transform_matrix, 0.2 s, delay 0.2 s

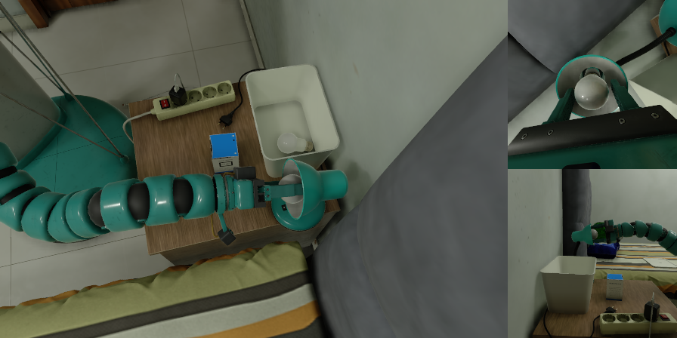R 802 130 243, 75 64 -17, -40 23 -89, 65. Camera 852 -116 900, -19 33 -92, 85 52 1
matrix: 0.529 -0.403 0.747 0.802 -0.731 0.229 0.642 0.130 -0.430 -0.886 -0.173 0.243; gripper: 0.065

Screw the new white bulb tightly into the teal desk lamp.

matrix: 0.654 0.128 0.745 0.802 -0.660 -0.386 0.645 0.130 0.370 -0.914 -0.168 0.243
